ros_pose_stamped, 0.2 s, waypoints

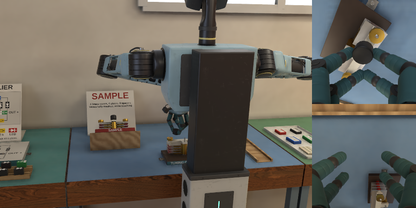R 344 -241 158, 0 9 -100, -100 -1 0, 50, tips 18 -33 131, 19 33 131, -19 33 131, -19 -33 131. L 286 29 133, 4 -6 -100, 87 50 1, 22, tips 18 17 130, 19 -21 131, -19 -5 126, -19 5 126. Base. Camera -1187 435 666, 95 -19 -26, -19 -98 2
right_pose: {position: {x: 0.3440, y: -0.2408, z: 0.1578}, orientation: {x: -0.709, y: 0.704, z: 0.029, w: 0.031}}
right_gripper: {position: 0.0501}
right_thumb: {thumb_x: 0.0185, thumb_y: -0.0331, thumb_z: 0.1305}
right_index: {index_x: 0.0186, index_y: 0.0331, index_z: 0.1309}
right_middle: {middle_x: -0.0186, middle_y: 0.0330, middle_z: 0.1308}
right_ring: {ring_x: -0.0186, ring_y: -0.0331, ring_z: 0.1307}
left_pose: {position: {x: 0.2858, y: 0.0289, z: 0.1329}, orientation: {x: 0.500, y: 0.866, z: -0.015, w: 0.034}}
left_gripper: {position: 0.0221}
left_thumb: {thumb_x: 0.0180, thumb_y: 0.0175, thumb_z: 0.1301}
left_index: {index_x: 0.0186, index_y: -0.0209, index_z: 0.1312}
left_middle: {middle_x: -0.0186, middle_y: -0.0051, middle_z: 0.1259}
left_ring: {ring_x: -0.0186, ring_y: 0.0052, ring_z: 0.1259}
base: {forward: 0.0000, left: 0.0000, turn_left: 0.000}

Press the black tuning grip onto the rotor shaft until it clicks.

right_pose: {position: {x: 0.3439, y: -0.2409, z: 0.1578}, orientation: {x: -0.709, y: 0.704, z: 0.030, w: 0.032}}
right_index: {index_x: 0.0186, index_y: 0.0332, index_z: 0.1310}
right_middle: {middle_x: -0.0186, middle_y: 0.0331, middle_z: 0.1309}
right_ring: {ring_x: -0.0186, ring_y: -0.0332, ring_z: 0.1308}
left_pose: {position: {x: 0.2805, y: -0.0230, z: 0.1269}, orientation: {x: 0.499, y: 0.865, z: -0.021, w: 0.038}}
left_gripper: {position: 0.0077}
left_thumb: {thumb_x: 0.0185, thumb_y: -0.0058, thumb_z: 0.1196}
left_index: {index_x: 0.0181, index_y: 0.0171, index_z: 0.1103}
left_middle: {middle_x: -0.0186, middle_y: 0.0141, middle_z: 0.1136}
left_ring: {ring_x: -0.0186, ring_y: -0.0141, ring_z: 0.1136}
base: {forward: 0.0000, left: 0.0001, turn_left: 0.000}
